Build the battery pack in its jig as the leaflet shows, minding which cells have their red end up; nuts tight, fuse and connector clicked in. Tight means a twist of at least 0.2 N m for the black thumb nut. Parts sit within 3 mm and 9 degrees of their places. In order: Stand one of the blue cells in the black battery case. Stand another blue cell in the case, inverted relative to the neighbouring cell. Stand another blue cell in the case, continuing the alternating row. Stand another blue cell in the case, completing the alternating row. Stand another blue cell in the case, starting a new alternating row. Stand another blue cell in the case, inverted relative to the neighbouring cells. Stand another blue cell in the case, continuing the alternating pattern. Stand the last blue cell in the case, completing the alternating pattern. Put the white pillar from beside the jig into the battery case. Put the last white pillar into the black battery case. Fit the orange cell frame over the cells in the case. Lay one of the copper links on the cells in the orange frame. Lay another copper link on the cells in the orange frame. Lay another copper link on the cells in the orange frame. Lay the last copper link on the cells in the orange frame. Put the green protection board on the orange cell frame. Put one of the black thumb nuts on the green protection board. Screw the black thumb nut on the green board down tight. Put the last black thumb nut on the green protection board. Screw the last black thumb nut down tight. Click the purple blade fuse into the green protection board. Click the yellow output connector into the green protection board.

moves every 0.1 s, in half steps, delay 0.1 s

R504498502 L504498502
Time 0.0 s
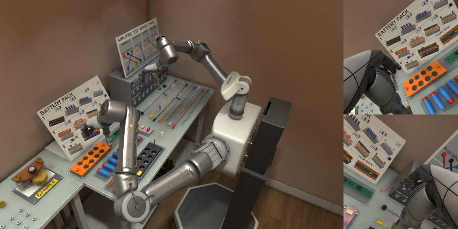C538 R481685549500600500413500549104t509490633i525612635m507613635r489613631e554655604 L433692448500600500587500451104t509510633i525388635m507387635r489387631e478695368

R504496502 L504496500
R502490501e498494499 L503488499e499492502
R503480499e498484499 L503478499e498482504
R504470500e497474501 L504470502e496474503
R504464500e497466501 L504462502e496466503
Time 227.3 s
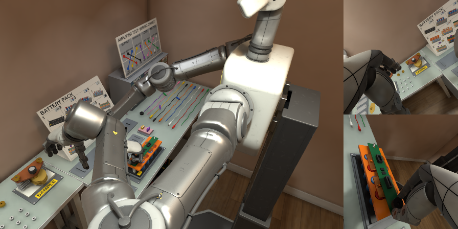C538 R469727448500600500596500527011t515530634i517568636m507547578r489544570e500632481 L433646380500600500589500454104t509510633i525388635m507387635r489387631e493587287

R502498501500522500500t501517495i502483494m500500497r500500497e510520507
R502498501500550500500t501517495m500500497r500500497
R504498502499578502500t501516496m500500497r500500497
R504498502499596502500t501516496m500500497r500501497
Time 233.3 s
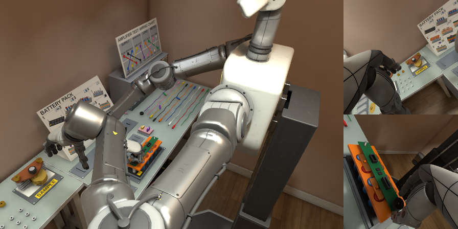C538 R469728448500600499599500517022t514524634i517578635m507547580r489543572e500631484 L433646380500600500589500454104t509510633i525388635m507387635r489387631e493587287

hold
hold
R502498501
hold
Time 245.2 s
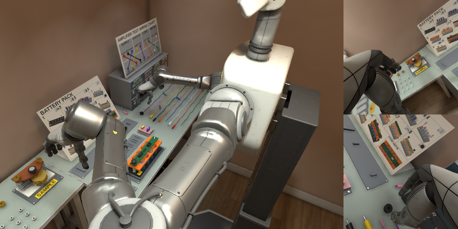C538 R471727566500600501400500496022t514524634i517578635m506547580r489543571e578670540 L432647380500600500589500454104t509510633i525388635m507387635r489387631e493587287

R482554509
R449556527
R456542523
R482526509
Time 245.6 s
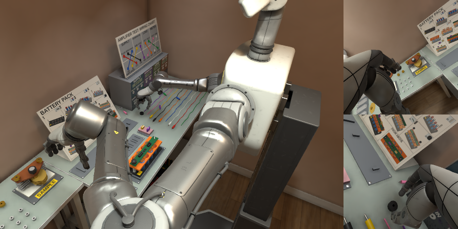C538 R468739568500600500400500495022t514524634i517578635m506547580r489543571e573671537 L433646380500600500589500454104t509510633i525388635m507387635r489387631e493587287

R501508503500500500500
hold
R504496500
hold
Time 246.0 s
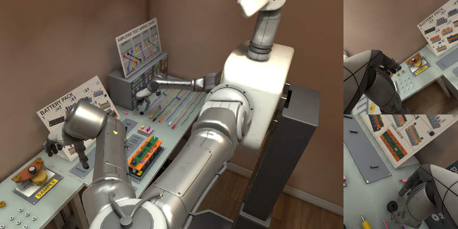C538 R467741568500600500400500495022t514524634i517578635m506547580r489543571e570671537 L433646380500600500589500454104t509510633i525388635m507387635r489387631e493587287

hold
hold
R498500499
R498500499
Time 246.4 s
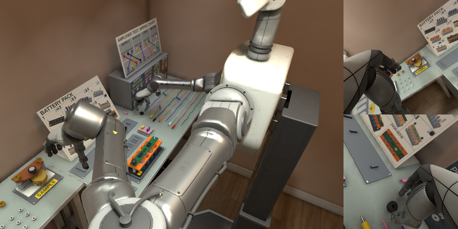C538 R467742568500600500400500495022t514524634i517578635m506547580r489543571e569671537 L432647380500600500589500454104t509510633i525388635m507387635r489387631e493587287

hold
hold
hold
R502506501
R504516502502500501500
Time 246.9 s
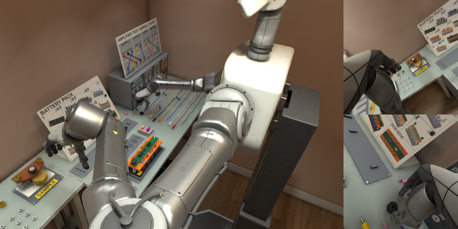C538 R466742568500600500400500495022t514524634i517578635m506547580r489543571e568671536 L433646380500600500589500454104t509510633i525388635m507387635r489387631e493587287

R504524502
R504526500
R503522499
R503518499
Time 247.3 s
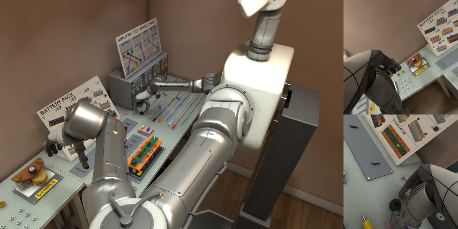C538 R466746569500600501400500495022t514524634i517578635m506547580r489543571e567671535 L433646380500600500589500454104t509510633i525388635m507387635r489387631e493587287

hold
hold
hold
hold
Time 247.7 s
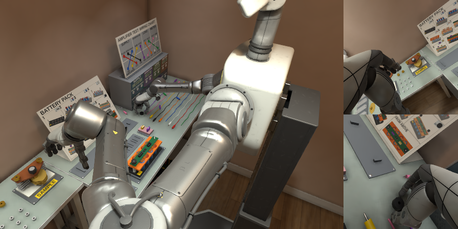C538 R466749568500600501400500495022t514524634i517578635m506547580r489543571e566671534 L433646380500600500589500454104t509510633i525388635m507387635r489387631e493587287

hold
R504498500
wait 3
Rt500503500i499498500
Rt501504500i500497500
Rt501504500
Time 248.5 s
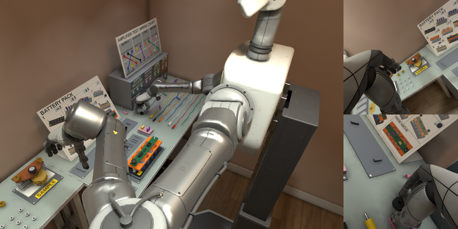C538 R467749569500600501400500495021t514525634i516577635m506547580r489543571e566671535 L433646380500600500589500454104t509510633i525388635m507387635r489387631e493587287

Rt501504500i500497500
Ri499497500
Rt500503500i499497500
Ri500496500
Rt500503500i500496500
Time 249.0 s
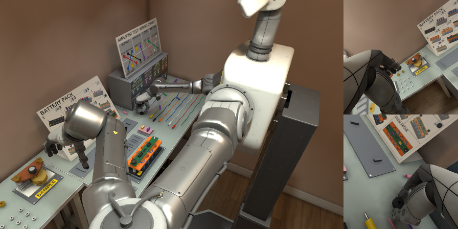C538 R467749568500600501400500495014t515530634i516574635m507546580r489543571e566671535 L433646380500600500589500454104t509510633i525388635m507387635r489387631e493587287

Rt500503500i500496500
Ri500496500
Rt500501500i500498500
Rt500505498i501494498m500501499r500500498
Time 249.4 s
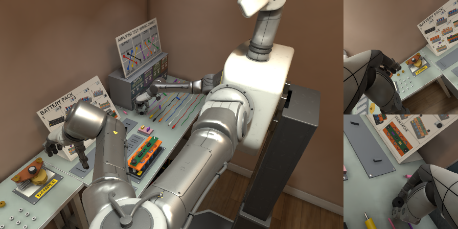C538 R467749568500600501400500495010t515532634i516571636m507546580r489543571e566671535 L433646380500600500589500454104t509510633i525388635m507387635r489387631e493587287

Rt501510497i502490497m500500496r500500497
Rt500510497r500500497
R504490502t501510498m500500497r500500497
R504474502t501510498m500500497r500500497
